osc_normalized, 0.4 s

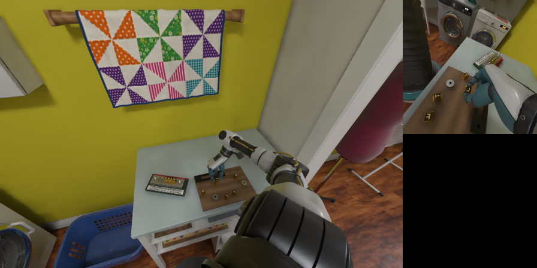R 299 -486 84, -23 18 -96, 57 82 1, 5, tips 15 32 124, 16 60 125, 6 44 65, -9 41 57, -21 41 52. Base. Head -50 39. Camera 45 -72 770, 51 -59 -63, -76 -65 0

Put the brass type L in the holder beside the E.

[0.308, 0.209, 0.017, 0.001, -0.018, -0.642, 1.00, 0.000, 0.000, 0.000, 0.000, 0.000, 0.000, 0.000, 0.003, -0.009, -0.006, 0.007, -0.007, -0.002, 0.006, -0.004, 0.000, 0.000, 0.000, 0.000, 0.000]
